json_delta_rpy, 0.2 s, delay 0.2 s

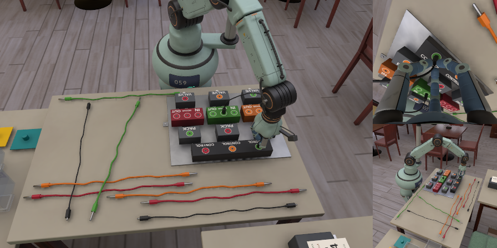R 473 292 96, -13 5 -99, 31 -95 -9, 11, tips 0 -14 146, 11 6 146, -11 7 146. Base. Camera 1077 28 884, -65 -1 -76, -3 100 1

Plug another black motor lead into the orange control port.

{"arm": {"position": {"x": 0.2, "y": 0.1, "z": 34.1}, "rotation": {"roll": 0.5, "pitch": -0.3, "yaw": 0.7}, "grip": 0.14, "middle": {"middle_x": 0.8, "middle_y": -0.9, "middle_z": -0.1}}}
